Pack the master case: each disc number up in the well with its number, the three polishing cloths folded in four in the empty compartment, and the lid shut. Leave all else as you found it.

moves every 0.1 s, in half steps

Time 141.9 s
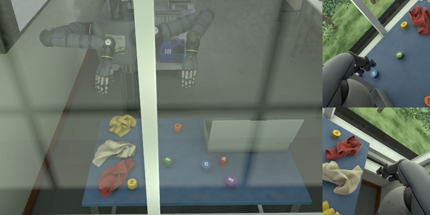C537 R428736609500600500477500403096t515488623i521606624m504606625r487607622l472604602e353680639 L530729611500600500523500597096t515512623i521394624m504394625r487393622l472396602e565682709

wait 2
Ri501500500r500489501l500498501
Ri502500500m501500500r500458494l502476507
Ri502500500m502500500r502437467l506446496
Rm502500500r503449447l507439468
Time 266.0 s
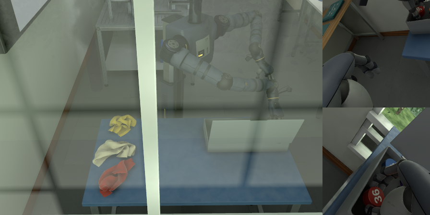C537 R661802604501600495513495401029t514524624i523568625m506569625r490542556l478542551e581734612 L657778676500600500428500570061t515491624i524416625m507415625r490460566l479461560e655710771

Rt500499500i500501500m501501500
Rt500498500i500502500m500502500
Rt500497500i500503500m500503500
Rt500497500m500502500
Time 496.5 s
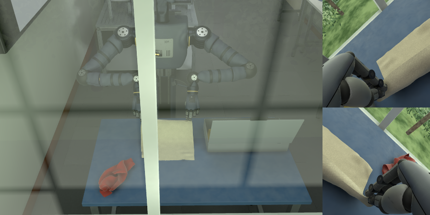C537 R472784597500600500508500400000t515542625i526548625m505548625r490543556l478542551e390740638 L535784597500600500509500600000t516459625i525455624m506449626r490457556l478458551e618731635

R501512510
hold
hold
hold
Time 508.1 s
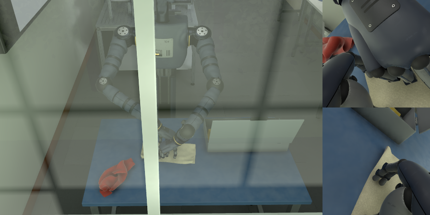C537 R507815579500600500600500491062t515508625i524585626m506585625r490540566l479539560e420742620 L504815555501600500600499491062t515491624i524415625m506415625r490460566l478461560e569740610

Rt500504500i500496500m500495500 Li500505500
Rt500504500i500496500m500495500 Lt500496500i500505500m500505501
Rt500504500i500495500m500495500 Lt500496500i500505500
Rm500495500 Lt500496500i500505500m500505500
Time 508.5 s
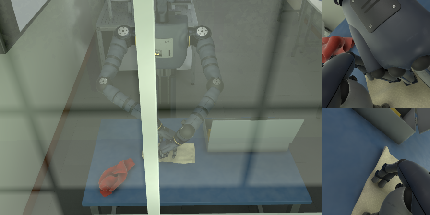C537 R507815579500600500600500491053t515512625i524581626m506580625r490540566l479539560e420742620 L504815555501600500600499491051t515486624i524421625m506420625r490460566l478461560e569740610

Rt500504500i500495500m500495500 Lt500496500i500505500m500505500
Rt500504500i500495500m500495500 Lt500496500i500505500m500505500
Rt500504500i500495500m500495500 Lt500496500i500505500m500504500
Rt500504500i500494500m500495500 Lt500496500i500505500m500504500
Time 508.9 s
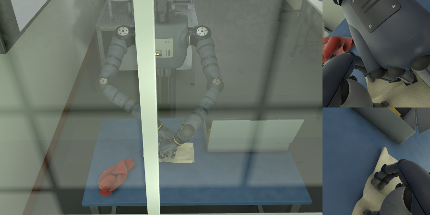C537 R507815579499600500600500491044t515516625i524576626m506574625r490540566l479539560e420742620 L504815555501600500600499491042t515482624i524426625m506425625r490460566l478461560e569740610

Rt500505500i500494500m500495500 Lt500496500i500505500m500504500
Ri500494500m500495500 Lt500496500i500505500m500504500
Rt500505500i500494500m500495500 Lt500496500i500505500m500504500
Rt500505500i500494500m500495500 Lt500496500i500505500m500504500
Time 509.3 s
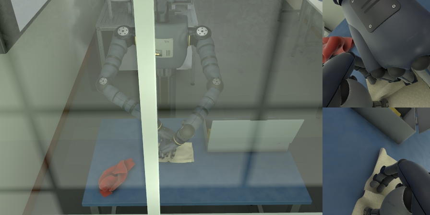C537 R507815579499600500600501491032t515521625i524569626m506568625r490540566l479539560e420742620 L504815555501600500600499491032t515478624i524431625m506430625r490460566l478461560e569740610

Rt500505500i500494500m500495500 Lt500496500i500505500m500504500
Rt500506500i500494500m500495500 Lt500496500i500505500m500504500
Rt500506500i500494500m500495500 Lt500495500i500505500m500504501
Rt500506500i500494500m500495500 Lt500495500i500505500m500504501
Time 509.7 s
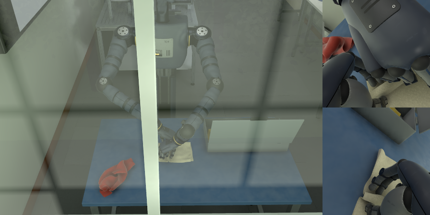C537 R507815579499600500600501491019t515528625i524562626m506562625r490540566l479539560e420742620 L504815555501600500600499491022t515473624i524437626m506436625r490460566l478461560e569740610

Rt500506500i500494500m500495500 Lt500495500i500506500m500505500
Rt500506500i500494500m500495500 Lt500495500i500506500m500505500
Rt500506500i500494500m500495500 Lt500495500i500506500m500505500
Rt500507500i500494500m500495500 Lt500495500i500507500m500505500
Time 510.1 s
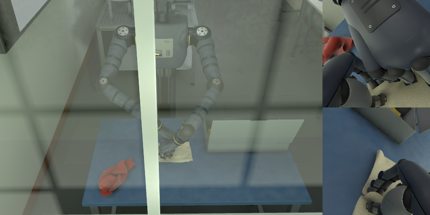C537 R507815579499600500600501491009t515532625i524556626m506557626r490540566l479539560e420742620 L504815555501600500600499491012t515469625i524443626m506441626r490460566l478461560e569740610

Rt500508499i500493499m500495500 Lt500494500i500507500m500505500
Rt500509499i499493499m500494500 Lt499493500i499508499m500506500
Rt501509499i499494499m500494500 Lt499492499i499509498m500506500
Rt501505498i499497499m500499499 Lt499497499m500507499
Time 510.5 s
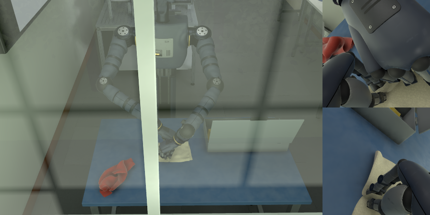C537 R507814579499600499600501491001t514535626i524551626m506552626r490540566l479539560e420742620 L504815555501600500600499491004t515467626i525448626m506446627r490460566l478461560e569740610

Rt502517494i498492497m499493496r500500499l500500499 Li499504499m500507499
R496508501t503527489i496487495m499488494r500500497l501500497 Lt501489497i498505498m500504497
Rt504534485i495484493m499485492 Lt502478493i496509496m499508495r500500498l501500498
Rr500500497l501501497 Lt503468487i495513494m498512492r500500497
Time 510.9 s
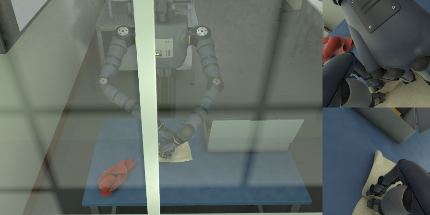C537 R507815579499600499600501491000t513536625i522550626m505552625r490540563l479539557e420742620 L504815555501600500600499491000t513465625i524451625m507450625r490460565l479461559e569740610

Rm498486492r500500497l501501497 Lt504467486i495514494m498513493r500500497l501500497
Ri498484493r500500497 Lr500500497
Rr500500497l500500498 Lr500500497l501500497
Rr500500497l500500498 Lt505468486r500500497
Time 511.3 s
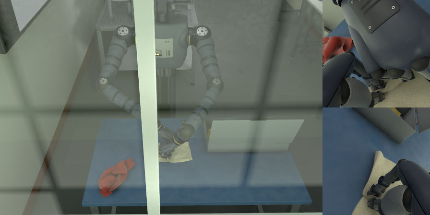C537 R507815579499600499600501491000t514536625i522550626m508551625r490540560l479540554e420742620 L504815555501600500600499491000t514464625i526452625m507450625r490460561l479461555e569740610

Rl500500498 Lr500500497l500499498
R499504502r500501498l500501498 L502504499r500499497l500500498
R499502502e499494496 L502500499l500500498
R499498502 L500496500r500499498l500499498
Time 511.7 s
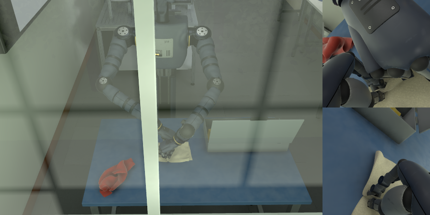C537 R506815579499600500600501491000t514536625i522550626m508551625r490541558l479541552e420741620 L504814556501600500600499491000t514463625i526452625m507450625r490459558l479460553e570740610

R499492502r499501499l500501499 L502490499r500499498
R499486502 L502486499501500502500l500499499
R501484502499500498500r500501499 L500484500r500499499l500499499
R501484502r500502499 L500482500499500502500r499499499
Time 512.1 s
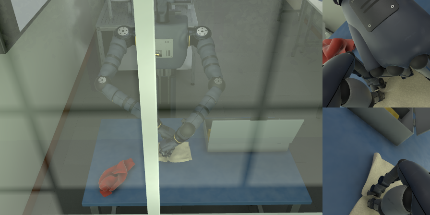C537 R506812579499600500600501491000t514536625i522550626m508551625r490542557l478542551e419740619 L504812556500600500600500491000t514463625i526452625m507450625r490458556l478459551e571739610

R498478501 L500476500
R499470502 L500470500r500499499e513480494
R499464504 L500464500e512476492
R499462504 L499460502r500499500e515478493
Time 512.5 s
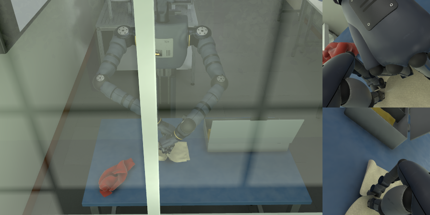C537 R506805579499600499600501491000t514536625i522550626m508551625r490543556l478542551e417737619 L504805556500600500600500491000t514463625i526452625m507450625r490457556l478458551e575735609

R499462504 L499460504e517480495
R499464504 L501464502
R499472504 L501472502
R501482502 L500480500
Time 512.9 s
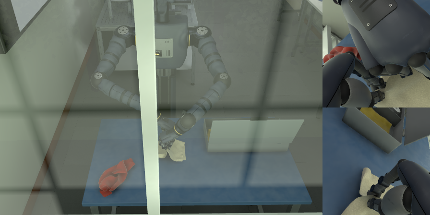C537 R506798580499600499600501491000t514536625i522550626m508551625r490543556l478542551e415733618 L504798557500600500600500491000t514463625i526452625m507450625r490457556l478458551e578732609

hold
hold
hold
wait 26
R499494502 L500494500
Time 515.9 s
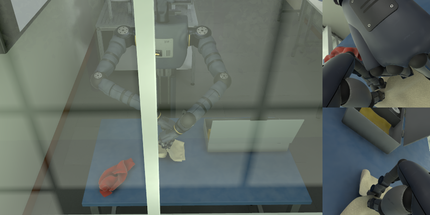C537 R506798580499600500600501491000t514536625i522550626m508551625r490543556l478542551e415733618 L504798557500600500600500491000t514463625i526452625m507450625r490457556l478458551e578731609

R499488504 L499488502
R499482504 L499480504
R497478505 L499476504
R498470507 L499468504
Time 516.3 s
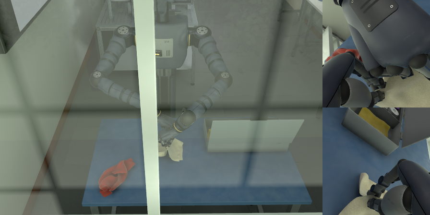C537 R506795581499600500600501491000t514536625i522550626m508551625r490543556l478542551e414731618 L504794557500600500600500491000t514463625i526452625m507450625r490457556l478458551e580730608

R498464507 L498464507
R498462509 L498462507
R499462511e489476497 L498462509
R498462513502502499500e487474498 L496462514500502500500
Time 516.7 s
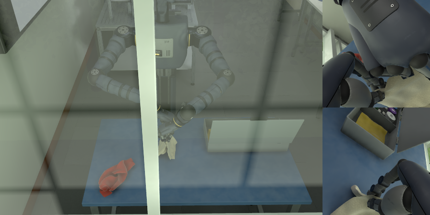C537 R506787582499600499600500491000t514536625i522550626m508551625r490543556l478542551e411727617 L503787559500600500600500491000t514463625i526452625m507450625r490457556l478458551e582726608

R495464518502504499500 L495462518500504500500
R495466525500506500500 L492464523500508500500e510476497
R497466530500508500500 L488466531502510499500
R496468537500510500500 L486468538502512499500
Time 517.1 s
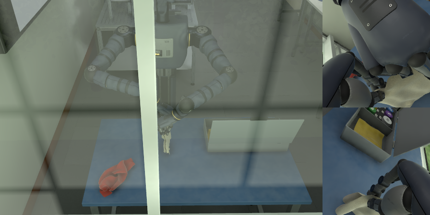C537 R505779587500600500599500486000t514536625i522550626m508551625r490543556l478542551e407722618 L501779564500600500599500486000t514463625i526452625m507450625r490457556l478458551e585722608

R496470541500512500500 L485468542500512500500
R494474543500514500500 L484472544500512500500
R494476543500514500500 L482474545500514500500
R494480542500512500500 L482478545500514500500
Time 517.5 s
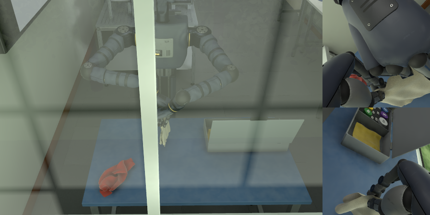C537 R503773596500600499597500477000t513536625i522550626m508551625r490543556l478542551e402719620 L498773573500600500597500477000t514463625i526452625m507450625r490457556l478458551e586720608

R494484542502512499500 L484482544500514500500
R494488542502512499500 L484488544500514500500
R496492543500512500500 L484492544502514499500e497492497
R496494543500514500500e487496506 L484494544502514499500
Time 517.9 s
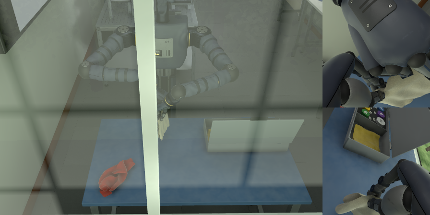C537 R502770605500600500595500468000t513536625i522550626m509551625r490543556l478542551e399719622 L494770583500600500595500468000t514463625i526452625m507450625r490457556l478458551e586718608

R494494542500512500500e492500507 L484492544500512500500
R494492535500510500500e493502506 L485492540500512500500
R497494530500510500500 L487494533500510500500
R498496521 L490496524500508500500
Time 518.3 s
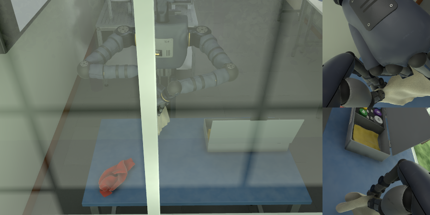C537 R501769612500600499592499460000t513536625i522550626m509551625r490543556l478542551e398719623 L491769591500600500592500460000t514462625i526452625m507449625r490457556l478458551e585718607

R498498515502504501500 L494498516500506500500
R498500509
R501500504 L499500502
hold
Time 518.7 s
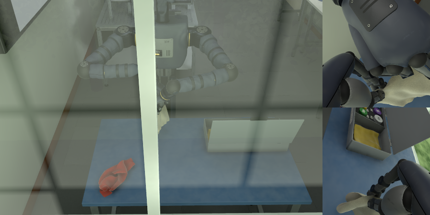C537 R500769614500600500591500458000t513536625i522550625m509551625r490543556l478542551e397720623 L490769593500600500591500458000t514462625i526452625m507449625r490457556l478458551e585718607

hold
hold
hold
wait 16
B500500502
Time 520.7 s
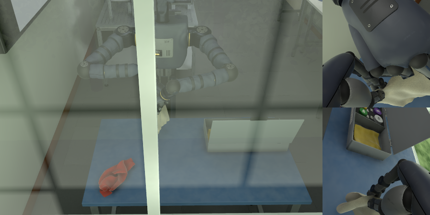C537 R501769615500600500591500458000t513536625i522550625m509551625r490543556l478542551e398720623 L490769593500600500591500458000t514462625i526452625m507449625r490457556l478458551e585718607

B503500510
B508500525
L503500497 B512500541
R505502496500500500500 B515501553
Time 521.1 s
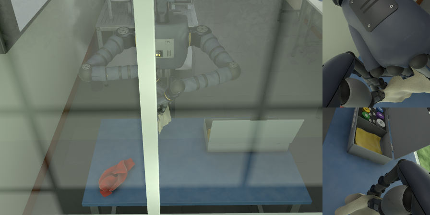C537 R506769612500600500593500464000t513536625i522550625m509551625r490543556l478542551e403720613 L497768590500600500593500464000t514462625i526452625m507449625r490457556l478458551e591718610

B518501563
B521501568
L502500501 B521501570
B520501568
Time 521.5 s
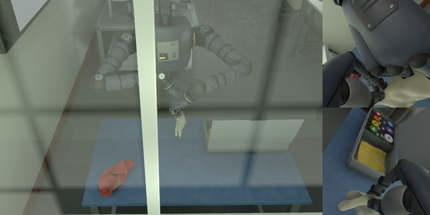C537 R525769606500600500599500484000t513536625i522550626m509551625r490543556l478542551e424720587 L521769583500600500599500484000t514462625i526452625m507449625r490457556l478458551e609718622

B518501563
B516501554
L498498501 B512501542
Lm497514492 B508500527
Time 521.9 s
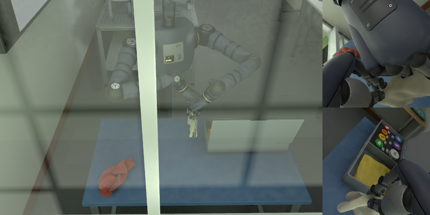C537 R542769604500600500600500500000t513536625i522550626m509551625r490543556l478542551e444720569 L542769581500600500600500500000t514462625i526452625m507449625r490457556l478458551e621718633

hold
R494498502 L494498500
hold
Lt504469486
